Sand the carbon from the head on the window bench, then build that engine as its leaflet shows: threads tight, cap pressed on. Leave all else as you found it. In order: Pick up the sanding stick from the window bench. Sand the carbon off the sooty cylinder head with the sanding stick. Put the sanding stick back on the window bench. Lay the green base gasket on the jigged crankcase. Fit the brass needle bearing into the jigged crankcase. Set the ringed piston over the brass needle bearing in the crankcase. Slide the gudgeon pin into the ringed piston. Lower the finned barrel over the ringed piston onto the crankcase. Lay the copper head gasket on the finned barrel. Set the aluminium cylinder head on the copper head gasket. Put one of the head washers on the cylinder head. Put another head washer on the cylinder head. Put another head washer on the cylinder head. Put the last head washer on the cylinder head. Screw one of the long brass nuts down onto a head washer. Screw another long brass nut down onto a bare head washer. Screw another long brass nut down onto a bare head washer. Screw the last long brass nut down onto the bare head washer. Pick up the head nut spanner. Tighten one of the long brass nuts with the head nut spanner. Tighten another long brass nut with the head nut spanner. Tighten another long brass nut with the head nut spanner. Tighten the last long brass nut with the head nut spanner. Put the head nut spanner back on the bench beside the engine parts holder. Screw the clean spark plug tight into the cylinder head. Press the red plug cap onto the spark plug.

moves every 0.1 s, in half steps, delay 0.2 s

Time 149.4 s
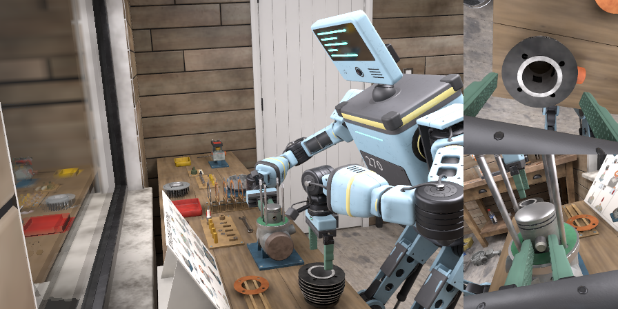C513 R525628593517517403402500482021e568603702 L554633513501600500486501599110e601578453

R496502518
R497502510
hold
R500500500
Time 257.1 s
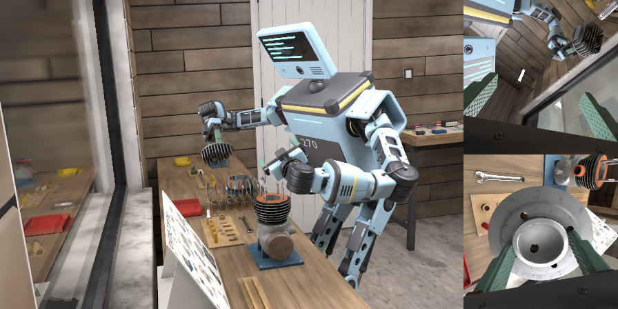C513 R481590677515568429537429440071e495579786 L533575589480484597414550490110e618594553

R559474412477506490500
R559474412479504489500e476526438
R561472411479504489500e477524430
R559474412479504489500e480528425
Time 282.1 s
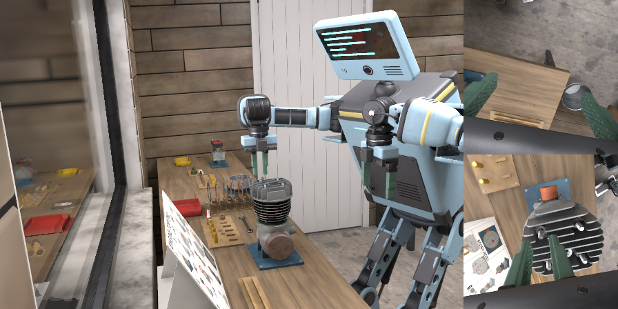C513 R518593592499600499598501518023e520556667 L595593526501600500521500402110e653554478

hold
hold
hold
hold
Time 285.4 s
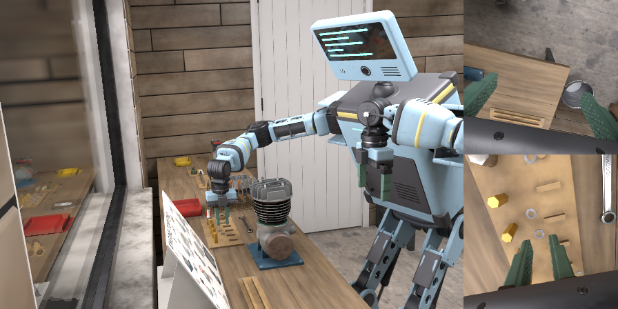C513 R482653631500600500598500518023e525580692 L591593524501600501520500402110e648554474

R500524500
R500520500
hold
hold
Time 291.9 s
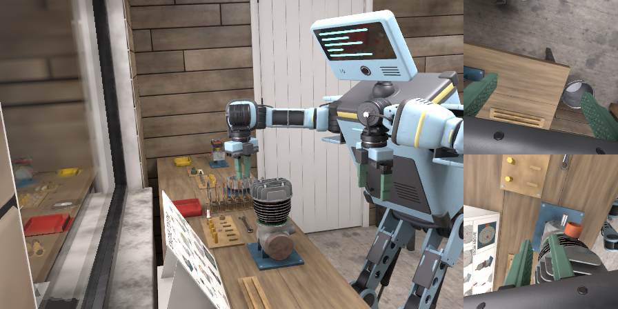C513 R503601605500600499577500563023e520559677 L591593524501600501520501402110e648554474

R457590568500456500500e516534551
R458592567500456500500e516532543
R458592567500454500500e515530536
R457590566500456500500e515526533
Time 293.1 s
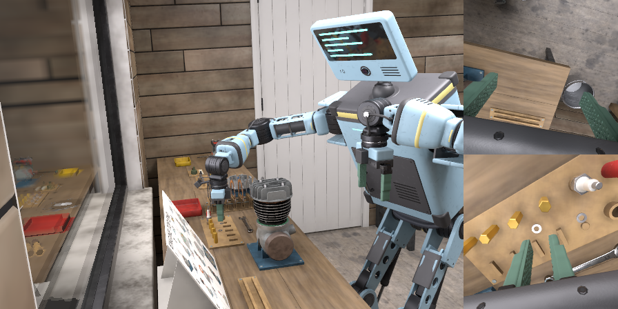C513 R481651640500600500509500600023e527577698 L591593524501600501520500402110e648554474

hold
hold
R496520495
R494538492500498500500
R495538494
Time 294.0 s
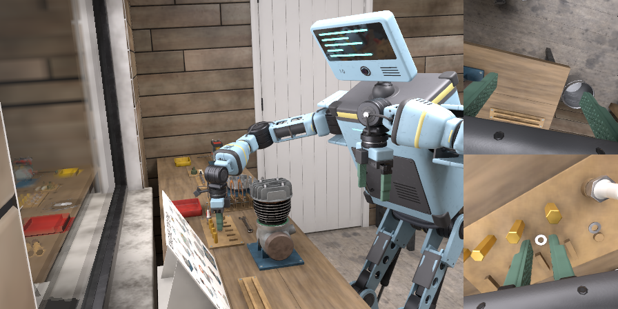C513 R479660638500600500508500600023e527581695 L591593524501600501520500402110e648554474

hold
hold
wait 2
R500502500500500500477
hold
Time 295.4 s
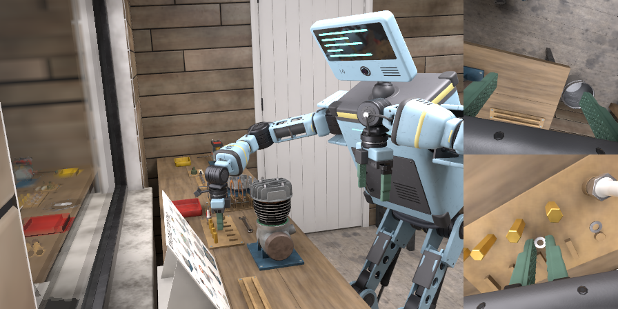C513 R480657638499600500508500600014e527581695 L591593524501600501520500402110e648554474

R542392453
R546392448e491458492
R550394444
R552396443
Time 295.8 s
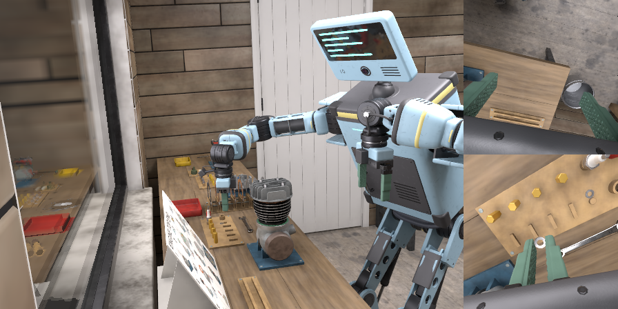C513 R488634629499600500508500600014e526574697 L591593524501600501520500402110e648554474

R554400439
R557402434
R561406431
R562410430499500498500e485458441
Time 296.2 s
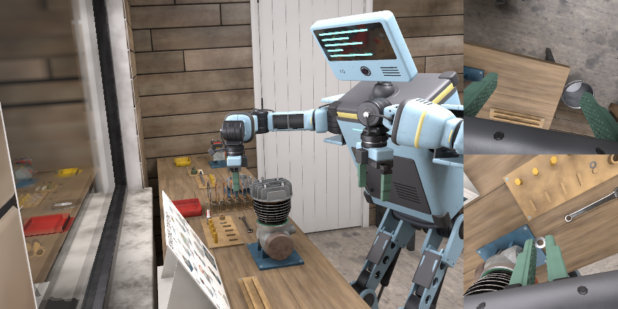C513 R500611617499600500508500600014e523566691 L591593524501600501520500402110e648554474

R567418426e488452431
R572428420
R577444413e496452415
R580468414e501454416
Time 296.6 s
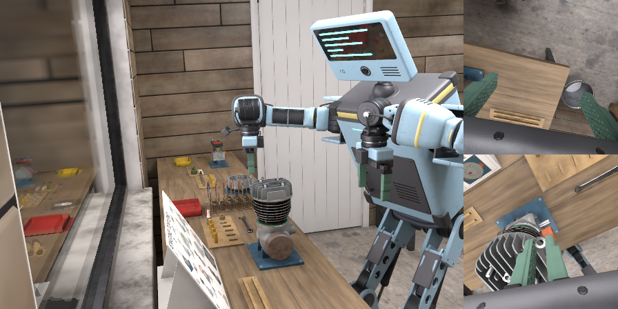C513 R514592601499600500508500600014e520557678 L591593524501600501520500402110e648554474

R573500421e503478422
R561530436e503500435
R538546458
R518546481
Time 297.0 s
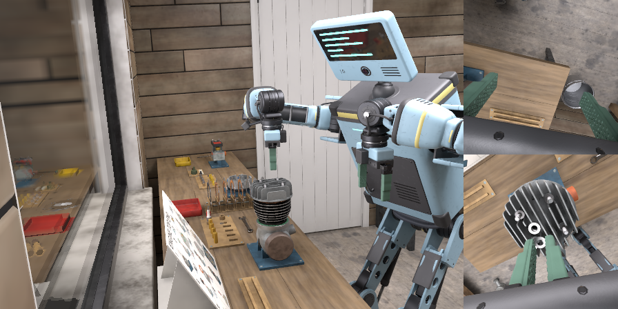C513 R531588583499600500508500600014e520549660 L591593524501600501520500402110e648554474

R506528495
R502508499
hold
hold
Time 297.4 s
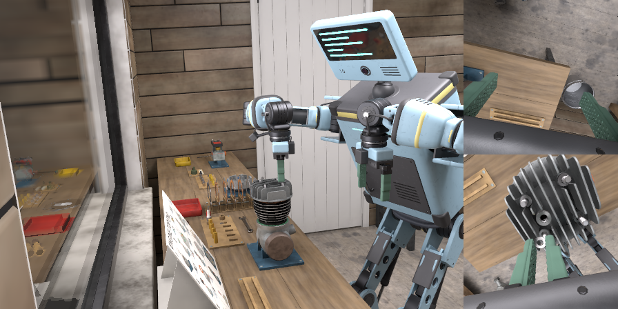C513 R535596579500600500508500600014e520552654 L591593524501600501520500402110e648554474

R502504503
R508508507
R508508507
R506508505
R502510503
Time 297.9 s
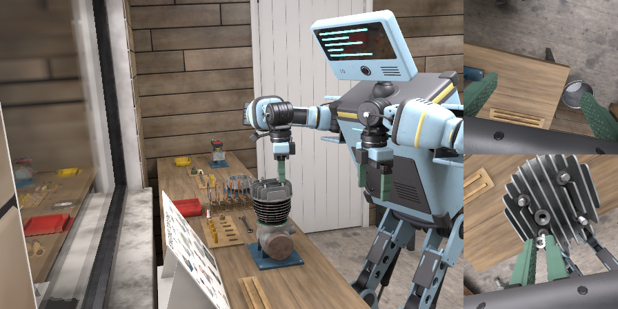C513 R536596580500600500508500600014e520553654 L591593524501600501520500402110e648554474

R500508500500500500510
R500504500500500500509
R500502500
hold
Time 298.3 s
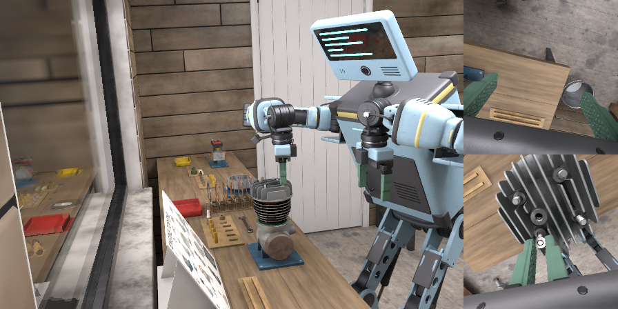C513 R536598580500600500508500600014e520554655 L591593524501600501520500402110e648554474

hold
hold
R497478502500502500500
R492458509500510500500
R476450531500530500500
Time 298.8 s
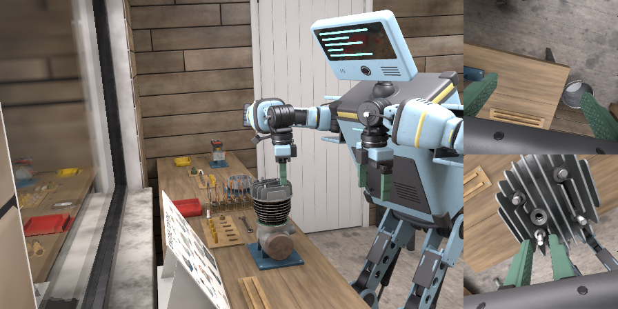C513 R536598580500600500508500600023e519554655 L591593524501600501520500402110e648554474

R461456555502552499500
R444478578502568499500e502484582
R435508593500576500500
R433532597501580502500
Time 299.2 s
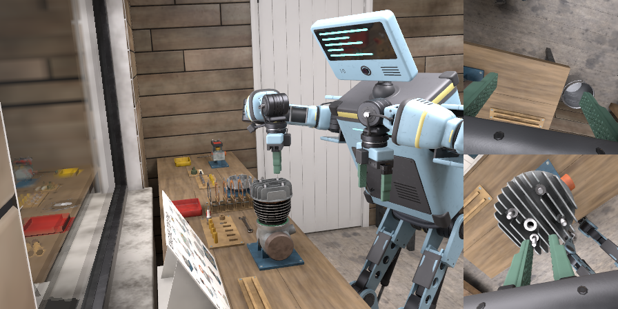C513 R531589587500600500530500595023e520550662 L591593524501600501520501402110e648554474

R436552591501580502500
R439564584501578502500
R442572582502578499500e520530575
R443576581500578500500e523526570
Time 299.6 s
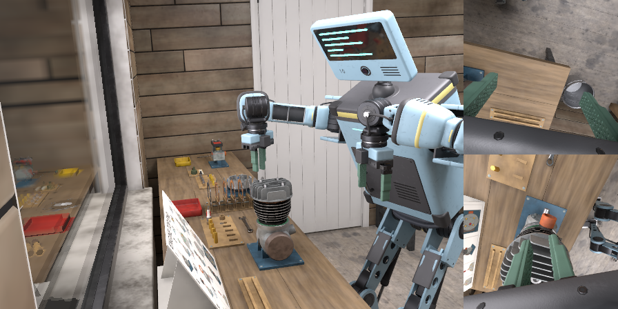C513 R517595607500600500579500562023e521553683 L591593524501600501520501402110e648554474

R445578580501578502500
R445580577501578502500
R447582576501580502500
R449584574501578502500
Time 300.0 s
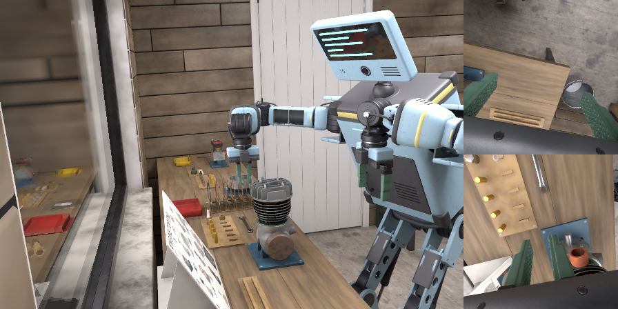C513 R504611625500600500600500507023e526560699 L591593524501600501520501402110e648554474

R449584574501578502500
R449582574500578500500
R450578573500574500500e512512519
R454568568501566502500e510512513
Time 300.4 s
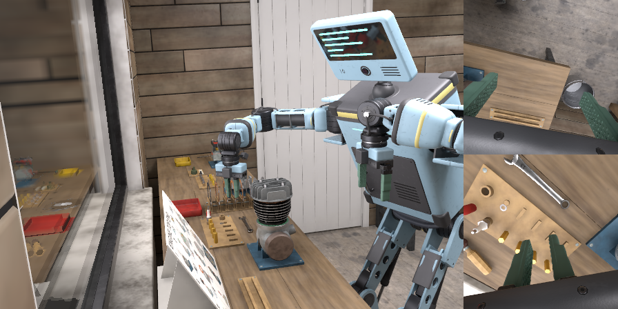C513 R492630641500600500585500448023e531567707 L591593524501600501520500402110e648554474

R458556557500556503500e504516505
R474552535501536502500
R492548516501514502500
R498524501
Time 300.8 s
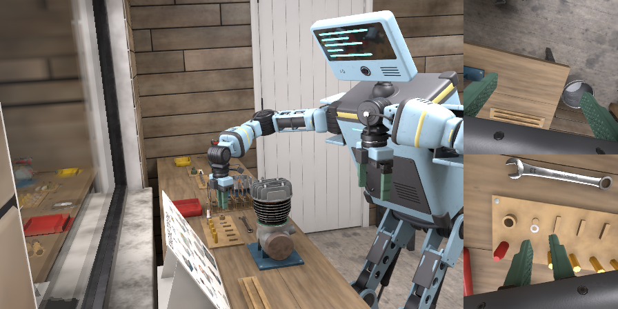C513 R482645656500600500549500413023e533570710 L591593524501600501520500402110e648554474

R500508500500500500500
hold
hold
R497518492
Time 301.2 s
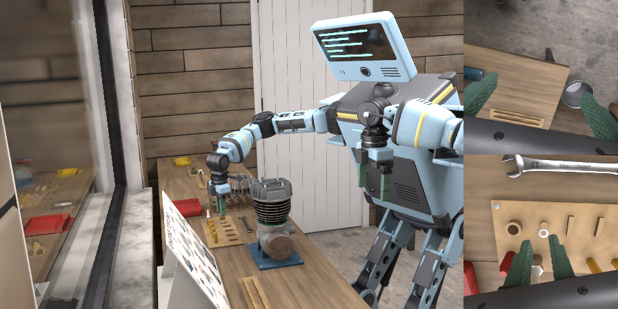C513 R481652658500600500543500410023e532572709 L591593524501600501520500402110e648554474

R493536490
R494536492
R496528495
R498524497498500501500
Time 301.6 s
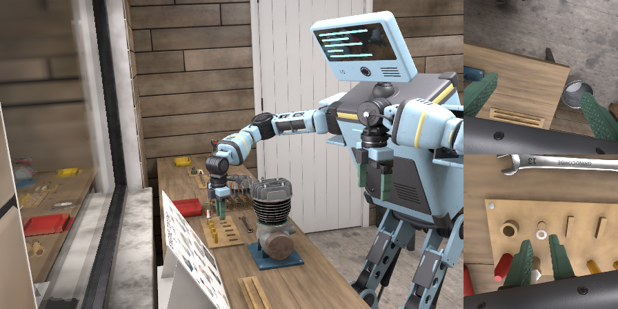C513 R480656657500600500543500410023e531574707 L591593524501600501520500402110e648554474

R500520500
R500512500
hold
hold
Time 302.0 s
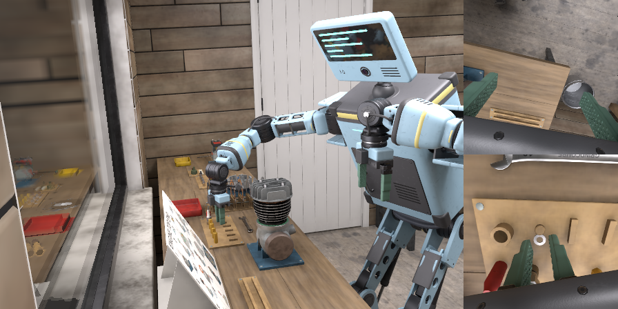C513 R479661656500600500543500410023e531576705 L591593524501600501520500402110e648554474

hold
hold
R500502500
hold
hold
hold
R500502500500500500477
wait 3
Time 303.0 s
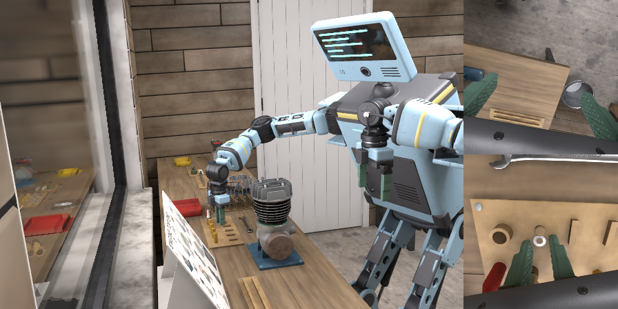C513 R479662656500600499543500410018e531576705 L591593524501600501520500402110e648554474

hold
hold
R500472497
R506440491
R517416477
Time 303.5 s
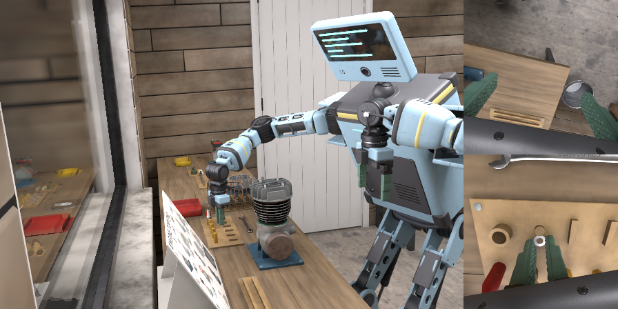C513 R479661656500600500543500410014e531576705 L591593524501600501520500402110e648554474

R529406463
R537400449
R542402443500502497500e495466496
R547404436
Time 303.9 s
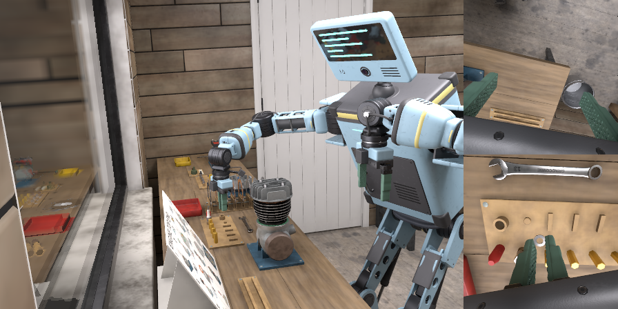C513 R484642650499600500543500410014e532571708 L591593524501600501520500402110e648554474

R550406434
R553410432
R555414428
R557420426
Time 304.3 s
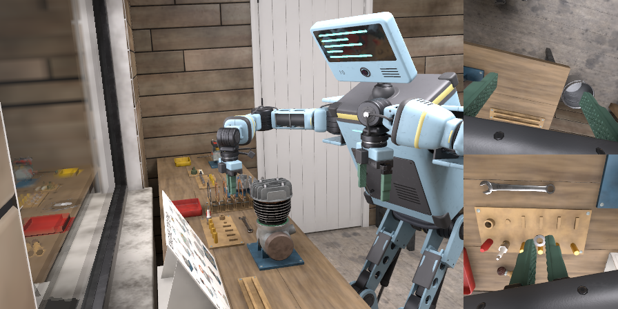C513 R495621636500600500542500409014e530565706 L591593524501600501520500402110e648554474

R560422424e477466447
R562430420e478462441
R564434416
R567446413
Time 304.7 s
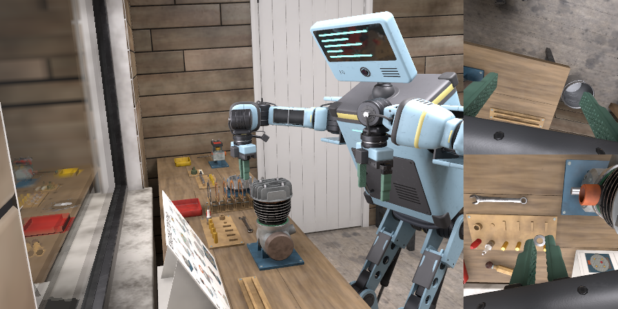C513 R508603620500600500543500409014e525559696 L591593524501600501520500402110e648554474

R569456412
R565476420e488476421
R557494429e493482432
R538516454
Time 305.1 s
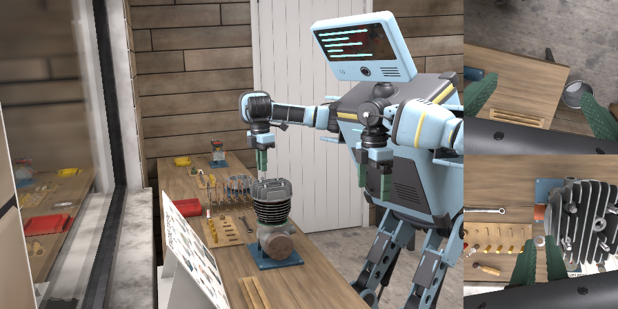C513 R523592601500600501543500410014e521552679 L591593524501600501520500402110e648554474

R519528475
R507524492
R502506499
hold
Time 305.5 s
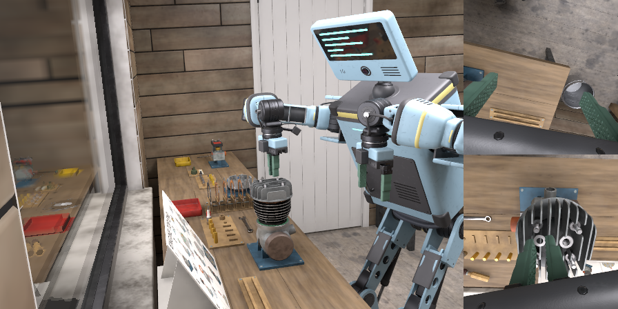C513 R530596592500600501542500409014e520551668 L591593524501600501520500402110e648554474

hold
R504504505
R506506508498498501500
R507508510
R508508507
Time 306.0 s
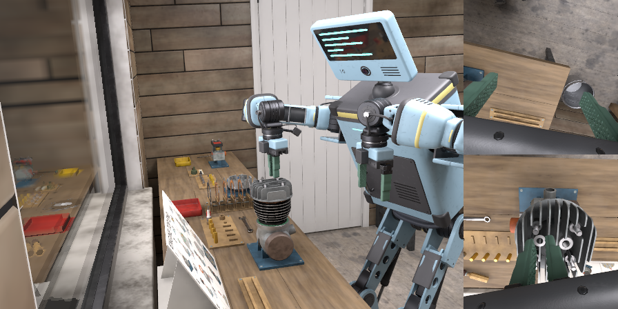C513 R531596593500600500543500410014e519551668 L591593524501600501520500402110e648554474

R504508502
R500508500500500500510
R498506501500500500509
hold
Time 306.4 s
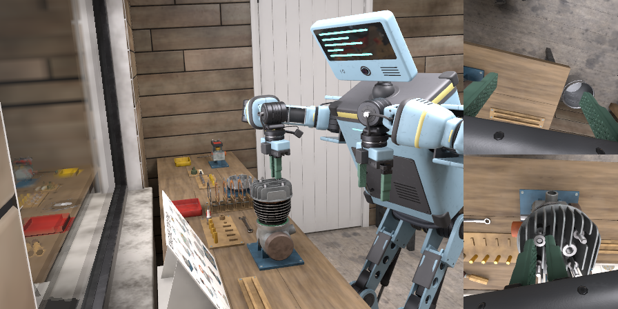C513 R532598594500600499543500410014e519552670 L591593524501600501520500402110e648554474

hold
R500500500
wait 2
R498480504500498500500
R493462510500496500500
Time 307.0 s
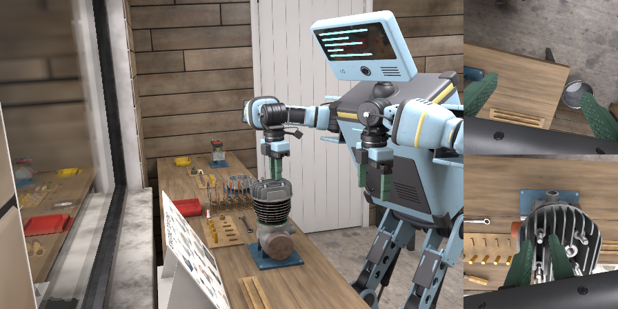C513 R532599594500600499543500410023e519553670 L591593524501600501520500402110e648554474

R480462533500488500500
R460478556500480500500
R432500562500474500500
R412524557501470502500e508520554
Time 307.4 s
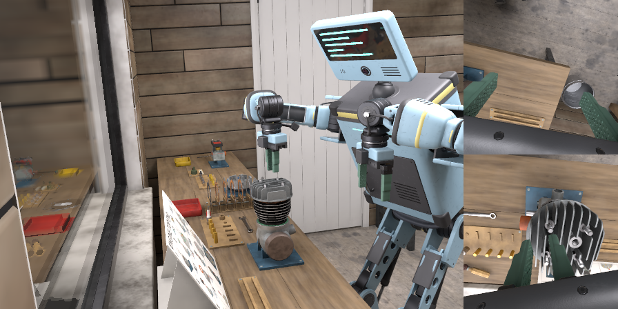C513 R529592599500600499549500413023e520551673 L591593523501600501520501402110e648554474

R405546540501468502500e506522538
R403562524500468500500
R407572513500470500500
R413584508501470502500
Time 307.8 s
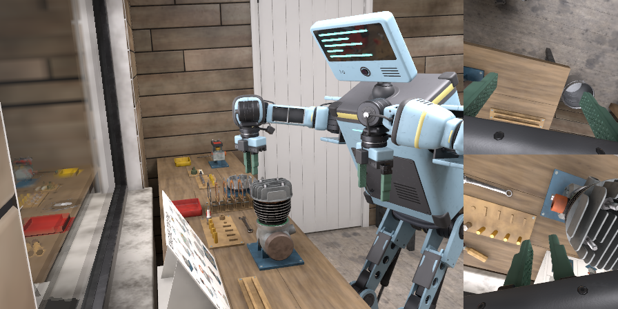C513 R510598610500600499568500426023e522555685 L591593524501600501520500402110e648554474

R420588503501468502500
R427592503501468502500
R434596503500468503500e495534476
R441598502498470501500e496534475
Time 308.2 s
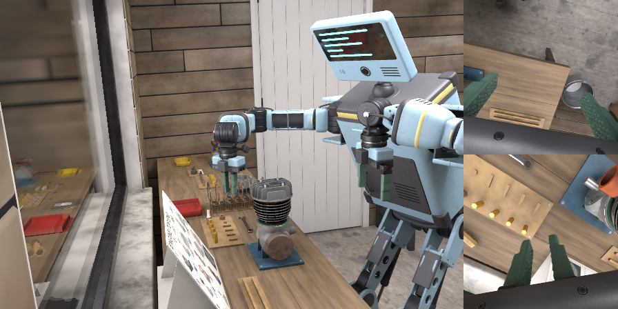C513 R491616611500600500583500444023e521563683 L591593524501600501520500402110e648554474

R452592504500474500500
R465580504500478500500
R481566502500486503500
R494548499
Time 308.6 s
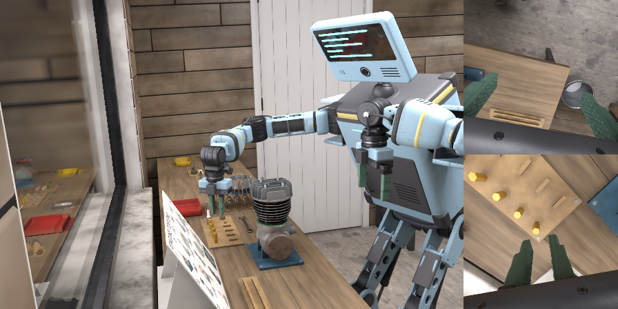C513 R479637613501600500593500463023e520571678 L591593524501600501520500402110e648554474

R499526498
R499508498500500500500
hold
hold
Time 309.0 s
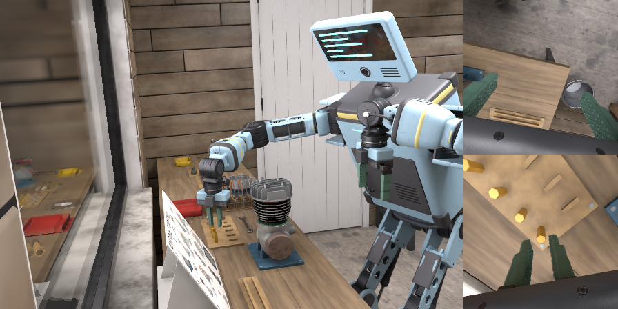C513 R477645613499600500594501467023e520576675 L591593524501600501520500402110e648554474

R499522496
R497542490
R498546491
R499536498
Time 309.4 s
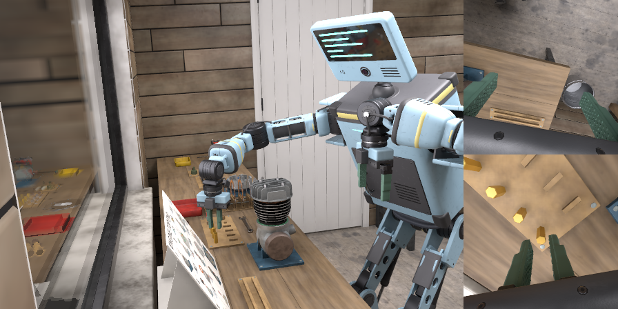C513 R477649612500600500594500467023e520577674 L591593524501600501520500402110e648554474

R501522502
R500506500500500500500
hold
R500500500500500500477
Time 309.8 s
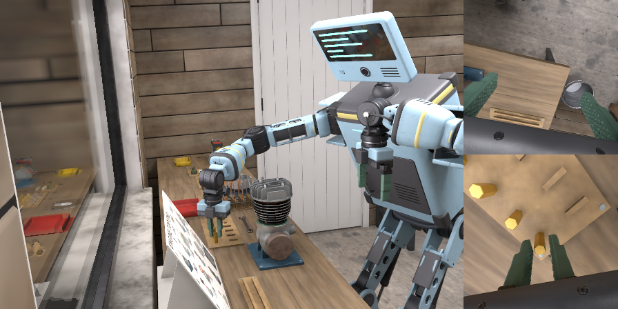C513 R476655611500600500594500467023e521581672 L591593524501600501520500402110e648554474

hold
hold
hold
hold
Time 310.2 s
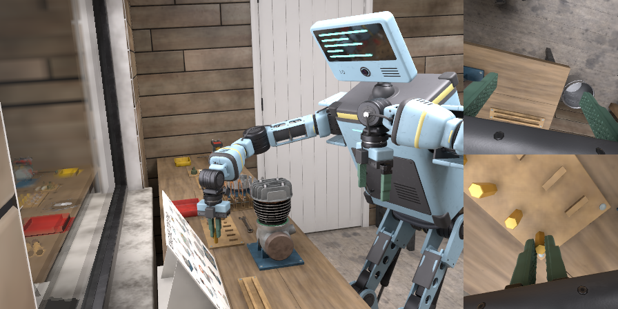C513 R476655611500600500594500467013e521581672 L591593524501600501520500402110e648554474

hold
R502472499500498500500e496480505
R504442495500488500500e494466505
R516424478499458498500e494462502
R529420463500426497500
R534418456502408499500
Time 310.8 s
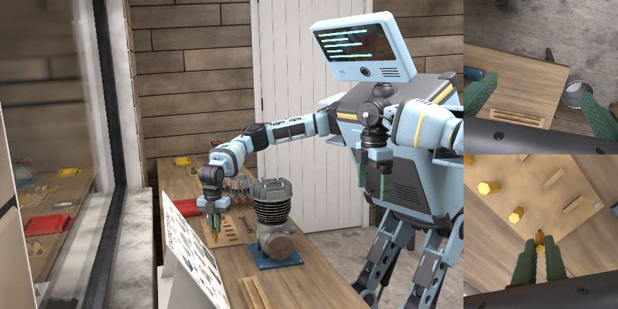C513 R477649611500600500595500470012e520577673 L591593524501600501520500402110e648554474

R535414451500400500500
R534414449499398498500e496460475
R532414450499398498500e496458468
R534414449499396498500e499460468
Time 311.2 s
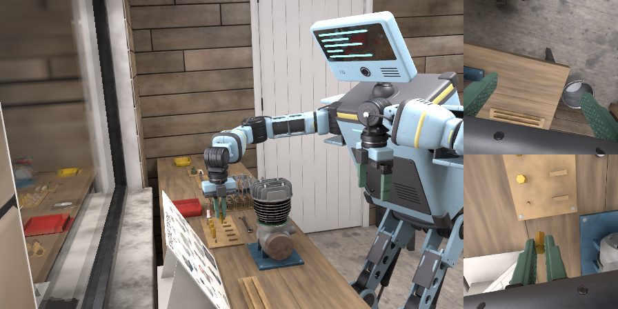C513 R484631602500600500594500535012e519570670 L591593524501600501520500402110e648554474

R537414449500396500500e499462463
R537412449500396500500e502460460
R541416451499398498500e504460459
R544418452499398498500
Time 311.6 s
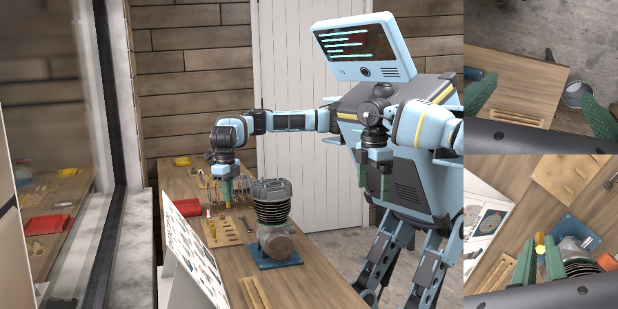C513 R492611591500600500541500591012e518561663 L591593524501600501520500402110e648554474

R549420455500396500500
R555424460500396500500
R566434467499398498500e508468471
R573456480499404498500e506478488
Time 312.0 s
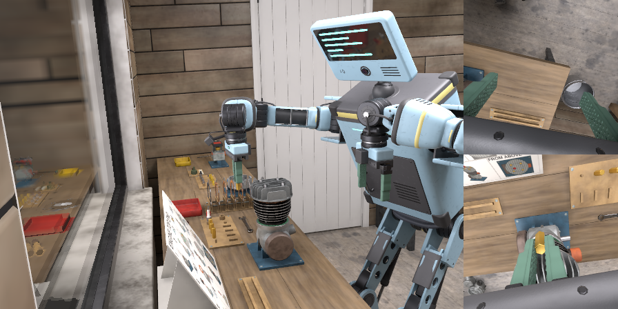C513 R502593581500600500464500593012e520552654 L591593524501600501520500402110e648554474

R572480495499418498500e501492502
R551504501499444498500
R527522502499470498500
R510518500500488500500
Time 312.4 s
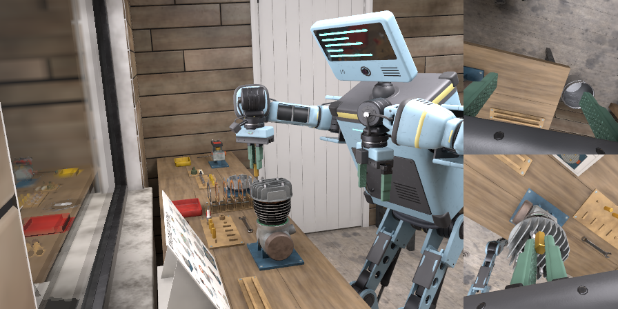C513 R517583576500600500412500547012e521548651 L591593524501600501520500402110e648554474

R503506500
hold
hold
R501512504500480500500
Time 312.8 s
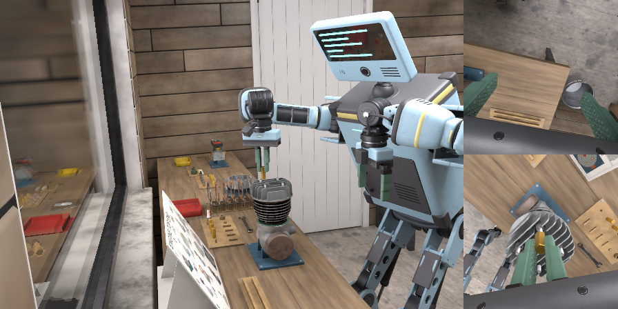C513 R521586576500600500406500534012e520550652 L591593524501600501520500402110e648554474

R503522508500464500500
R505522506500470500500
R502518503500482500500
R501514502
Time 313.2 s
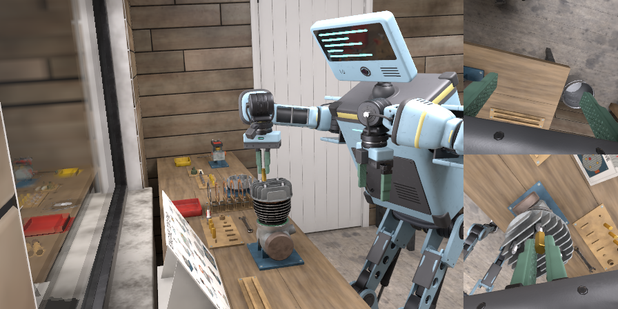C513 R521589577500600500402500521012e520551652 L591593524501600501520500402110e648554474

R500512500
hold
R500502500
hold
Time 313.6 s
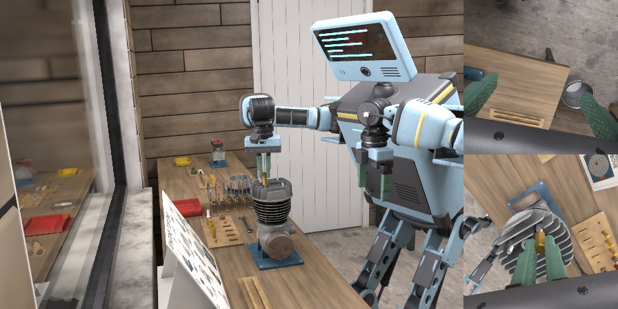C513 R521592578500600500401500513012e520554653 L591593524501600501520500402110e648554474

hold
R500512500
R500522500
R500520500
R500514500
